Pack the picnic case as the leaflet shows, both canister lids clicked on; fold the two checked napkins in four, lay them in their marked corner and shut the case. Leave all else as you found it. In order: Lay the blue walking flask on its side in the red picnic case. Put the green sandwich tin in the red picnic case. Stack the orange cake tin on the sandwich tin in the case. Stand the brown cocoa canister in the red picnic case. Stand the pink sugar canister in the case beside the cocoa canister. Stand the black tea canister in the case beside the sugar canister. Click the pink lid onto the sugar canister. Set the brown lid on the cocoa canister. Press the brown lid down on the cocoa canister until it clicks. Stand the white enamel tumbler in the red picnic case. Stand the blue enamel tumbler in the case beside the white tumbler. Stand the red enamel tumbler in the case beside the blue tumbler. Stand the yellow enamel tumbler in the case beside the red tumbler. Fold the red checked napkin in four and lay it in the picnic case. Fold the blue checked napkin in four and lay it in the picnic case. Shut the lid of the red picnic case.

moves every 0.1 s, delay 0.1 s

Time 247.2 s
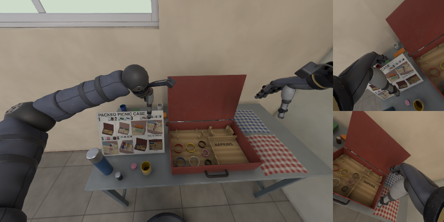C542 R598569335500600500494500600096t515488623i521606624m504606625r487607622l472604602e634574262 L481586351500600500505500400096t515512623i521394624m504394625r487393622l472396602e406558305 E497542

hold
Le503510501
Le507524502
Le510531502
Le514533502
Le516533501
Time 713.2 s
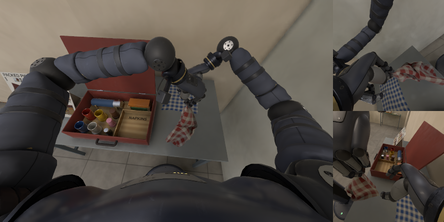C558 R525602334486584448403499524052t515513625i524581625m507581625r490540566l478539559e604587298 L522590313501599514401500510000t514460624i524453625m506456624r490457556l478458551e420557313 E497558

R499513492487502503500l501500500
R499510493489502503500
R500508495491501502500
R500504497
R500501499499500500500
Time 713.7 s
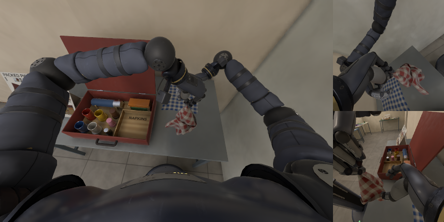C558 R524607330481571432404500527052t515513625i524580625m507581625r490540566l479539559e603592296 L522590313501599514401500510000t514460624i524453625m506456624r490457556l478458551e420557313 E497558

hold
hold
hold
hold
R503499506
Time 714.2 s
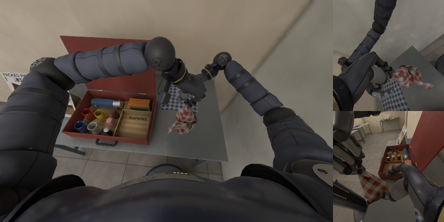C558 R524607330481571432404500527052t515513625i524580625m507581625r490540566l479539559e603592296 L522590313501599514401500510000t514460624i524453625m506456624r490457556l478458551e420557313 E497558

R507498513
R510499518499502501500
R512501518498504501500
R515504517498506501500e504496500
R518508514497508502500e507498496
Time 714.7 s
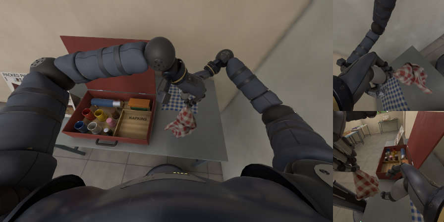C558 R529607338477569431405500531052t515513625i524580625m507581625r490540566l479539559e602590298 L522590313501599514401500510000t514460624i524453625m506456624r490457556l478458551e420557313 E497558

R521515509496509502500
R522521503496509502500
R523526498496510502500
R522529493496510503500
R521531488496511503500
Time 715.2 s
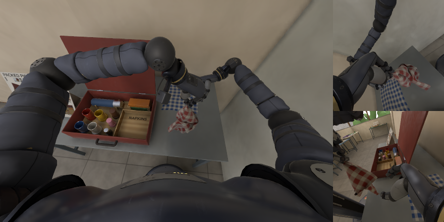C558 R540617340463563432412499547052t515513625i524580625m507581625r490540566l479539559e609593289 L522590313501599514401500510000t514460624i524453625m506456624r490457556l478458551e420557313 E497558

R519530485496511502500
R516528483496510502500
R513526482496509503500
R510524482497509502500
R509521483497509502500e513500475
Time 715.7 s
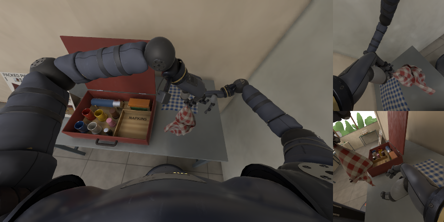C558 R548632332447556436422499563052t515513625i524580625m507581625r490540566l479539559e617598273 L522590313501599514401500510000t514460624i524453625m506456624r490457556l478458551e420557313 E497558

R507518484497508502500
R506517484497507502500
R504514486497506502500
R503512489498505501500
R502507494
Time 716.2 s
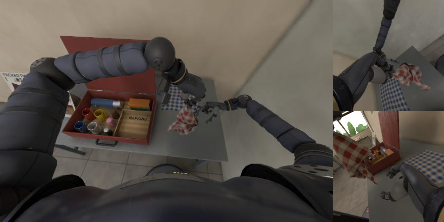C558 R551641324437550441432500573052t515513625i524580625m507581625r490540566l479539559e621598263 L522590313501599514401500510000t514460624i524453625m506456624r490457556l478458551e420557313 E497558

hold
hold
hold
hold
hold
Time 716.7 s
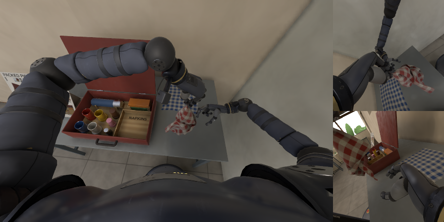C558 R552643323436550442433500574052t515513625i524580625m507581625r490540566l479539559e621598262 L522590313501599514401500510000t514460624i524453625m506456624r490457556l478458551e420557313 E497558

hold
hold
hold
hold
hold
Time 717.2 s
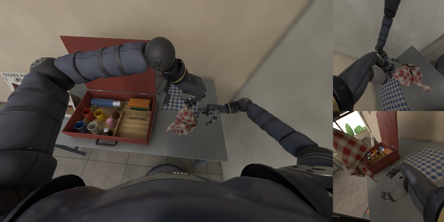C558 R552643323436550442433500574052t515513625i524580625m507581625r490540566l479539559e621598262 L522590313501599514401500510000t514460624i524453625m506456624r490457556l478458551e420557313 E497558

hold
hold
hold
hold
hold
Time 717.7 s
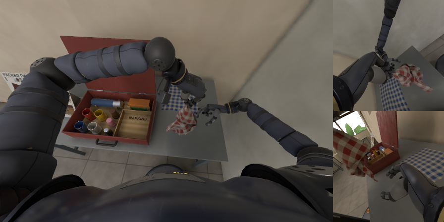C558 R552643323436550442433500574052t515513625i524580625m507581625r490540566l479539559e621598262 L522590313501599514401500510000t514460624i524453625m506456624r490457556l478458551e420557313 E497558

hold
hold
hold
hold
hold
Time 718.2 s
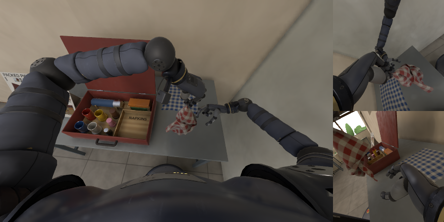C558 R552643323436550442433500574052t515513625i524580625m507581625r490540566l479539559e621598262 L522590313501599514401500510000t514460624i524453625m506456624r490457556l478458551e420557313 E497558

hold
hold
hold
hold
hold
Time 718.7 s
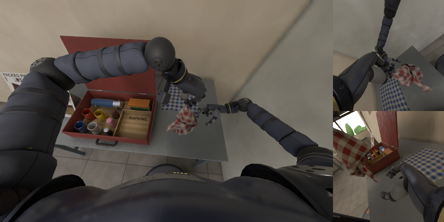C558 R552643323436550442433500574052t515513625i524580625m507581625r490540566l479539559e621598262 L522590313501599514401500510000t514460624i524453625m506456624r490457556l478458551e420557313 E497558

hold
hold
hold
hold
hold
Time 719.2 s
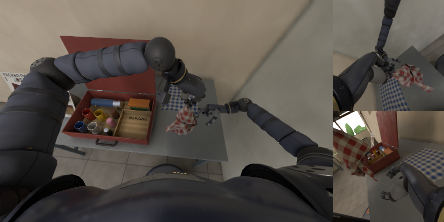C558 R552643323436550442433500574052t515513625i524580625m507581625r490540566l479539559e621598262 L522590313501599514401500510000t514460624i524453625m506456624r490457556l478458551e420557313 E497558

hold
hold
hold
hold
hold
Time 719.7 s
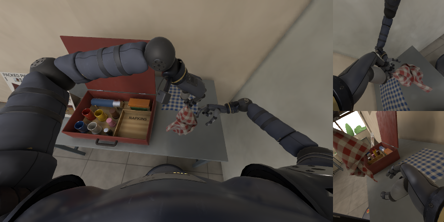C558 R552643323436550442433500574052t515513625i524580625m507581625r490540566l479539559e621598262 L522590313501599514401500510000t514460624i524453625m506456624r490457556l478458551e420557313 E497558

hold
hold
hold
hold
hold
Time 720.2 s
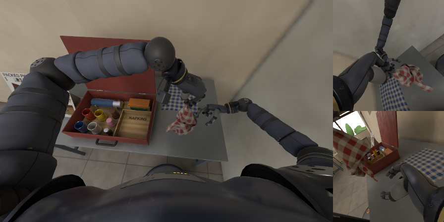C558 R552643323436550442433500574052t515513625i524580625m507581625r490540566l479539559e621598262 L522590313501599514401500510000t514460624i524453625m506456624r490457556l478458551e420557313 E497558

hold
hold
R500500497499503501500m500499500 L500499501500497500500
R501500494499506502500t501510499i499495500m500495499r500501499l500500499 L500499503500495500500
R501500492500508502500t500503500i500497500m500496500r500501500l500499500 L500499504500493500500
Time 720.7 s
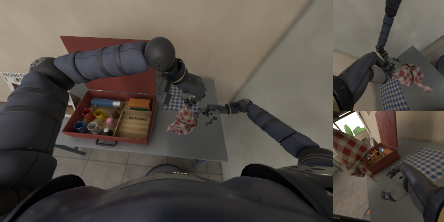C558 R552643322433549444436500577049t515515625i524579625m507579625r490540566l479539559e623597260 L522589314501599513400500506000t514460624i524453625m506456624r490457556l478458551e420556313 E497558

R501500491500509502500t500509499i500495500m500495499 L499499504501492500500
R501500491499510503500t500499500i500499500m500499500r500500501l500500501 L499499505501491500500
R500500491499511503500 L499499506500491500500e498494500
R500500490499512503500 L499499506500490500500
R499501489500513504500t500498500 L499499506500489500500
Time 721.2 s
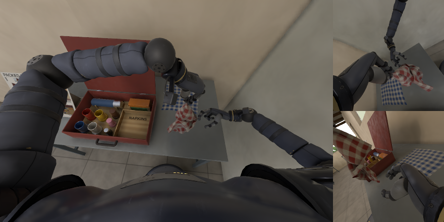C558 R552643318421545458452498588042t515518624i523576625m507576625r490540566l479539560e627594249 L522590317498599514401500489000t514460624i524452625m506456624r490457556l478458551e420554313 E497558

R498501489499513504500 L499499506500489500500
R496500490499514504500 L499498506500489500500
R495500491499514504500e498505470 L499498507500489500500
R494500492499514504500e492512467 L500499507501488500500
R492500493499515504500e488514466 L499499507501488500500
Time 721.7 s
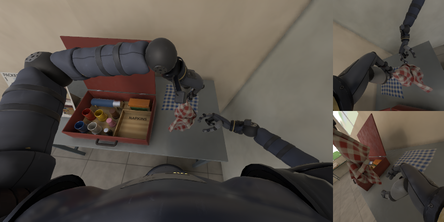C558 R549642314410538479476497597043t515517624i523576625m507576625r490540566l479539560e626595234 L521588321495599513405500468000t514460624i524452625m506456624r490457556l478458551e421552314 E497558

R491500493500515505500e487511469 L499498507500488500500
R490500494500514504500e487510472 L499498507500488500500
R490500496499514504500e486510475 L499499507500489500500
R490500497499514504500 L499499507500489500500
R489500497499513504500 L499499507500489500500
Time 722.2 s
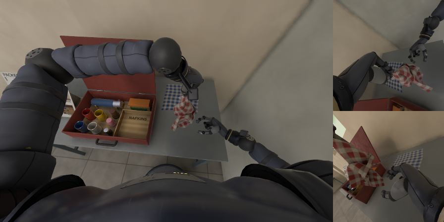C558 R544642312405531504504497600043t515517624i523576625m507576625r490540566l479539560e619601219 L521588324493599512414500449000t514460624i524452625m506456623r490457556l478458551e423551314 E497558

R489500497499512503500 L499499506500490500500
R490500497500511503500 L499499505500491500500
R491500498500510503500 L500499505501491500500
R491499498499510503500 L499499505501492500500
R492499498499509502500 L500499505500493500500
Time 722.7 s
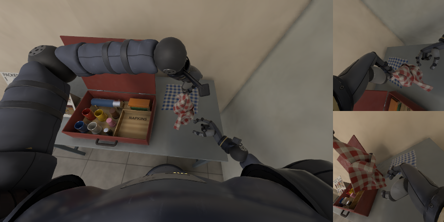C558 R539642312406526524524500597043t515517624i523576625m507576625r490540566l479539560e609606208 L521587327491599511424501435000t514460624i524452625m506457623r490457556l478458551e426549315 E497558

R493500499500507502500 L500500504500494500500
L500500502500496500500
hold
R500500500500500500500
hold
hold
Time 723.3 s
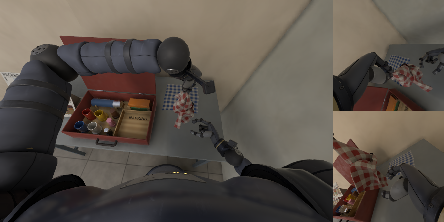C558 R537642312408524530530500595043t515517624i523576625m507576625r490540566l479539560e604608205 L520587329490599510428500430000t514460624i525452625m506457623r490457556l478458551e427549315 E497558

hold
hold
hold
hold
hold
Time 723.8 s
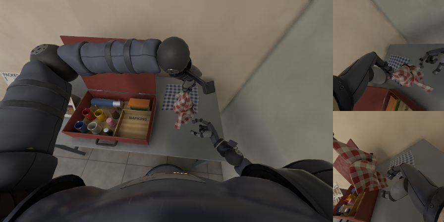C558 R537642312407524529530500595043t515517624i523576625m507576625r490540566l479539560e604608205 L521587328490599510428500430000t514460624i525452625m506457623r490457556l478458551e427549315 E497558

hold
hold
hold
hold
R493501502
R487503505
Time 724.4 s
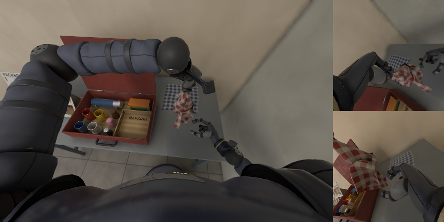C558 R537642312408524529530500595043t515517624i523576625m507576625r490540566l479539560e604609205 L520587329490599510428500430000t514460624i525452625m506457623r490457556l478458551e427549315 E497558

R483503507
R481502507
R482500507
R484497506
R488496504
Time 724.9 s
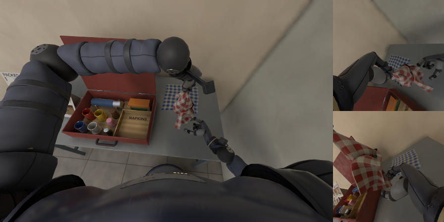C558 R528642315407524530530500595043t515517624i523576625m507576625r490540566l479539560e603613212 L520587328490599510428500430000t514460624i525452625m506457623r490457556l478458551e427549315 E497558

R492497503
R496498502
hold
hold
hold
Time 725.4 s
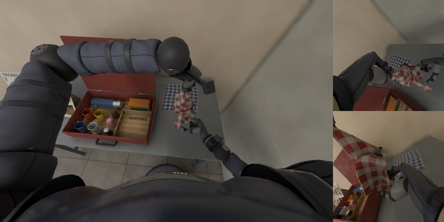C558 R525641317407524529530500595043t515517624i523576625m507576625r490540566l479539560e604614214 L520587328490599510428500430000t514460624i525452625m506457623r490457556l478458551e427549315 E497558

R499499500t500505500i500495500m500496500
R498498500
R498498500i500495500m500496500
Rt500504500i500495500m500496500
Rt500504500i500495500m500496500
Rt500504500i500495500m500496500
